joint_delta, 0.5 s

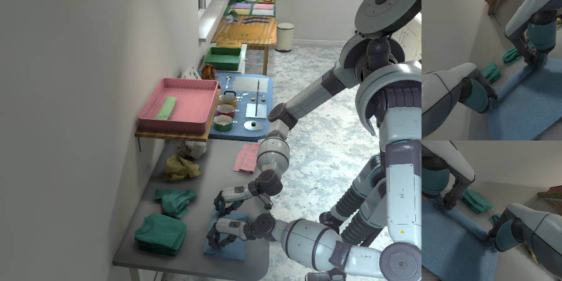R joints 56 14 -90 98 -19 -80 84, 589 184 781, 41 -1 -91, 90 16 40, 0, tips 20 48 154, 30 60 154, 6 61 154. L joints 10 58 -30 111 -11 -29 62, 588 347 776, 40 1 -91, -90 19 -40, 0, tips 21 -44 154, 30 -62 155, 6 -62 154. Torso joints 535. Base. Camera 456 1285 1892, 13 -82 -56, -99 -15 -1

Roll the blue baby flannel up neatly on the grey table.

R500501500499500501500500t502507497i499501500m500502500 L500500500500500500500500t501491498i500497500m500498499 B500500500
